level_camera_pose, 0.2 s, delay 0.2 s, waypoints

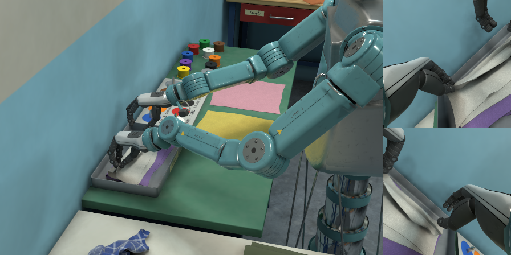R -142 841 1491, -37 93 7, -91 -37 18, 31, tips 15 24 124, 21 70 126, 4 70 126. L -183 862 1312, -36 93 12, 88 38 -30, 0, tips 14 -38 125, 22 -51 126, 4 -49 126. Base. Camera 917, 1 49 87, 100 -2 0
R464710623463593507409463518031t500500500i500500500m500500500 L454715578464593512588538470000t500500500i500500500m500500500 B500500500

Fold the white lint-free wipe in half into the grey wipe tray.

R465709623464593507409463518031 L454716578t503480492i498514494m501507496 B500501500
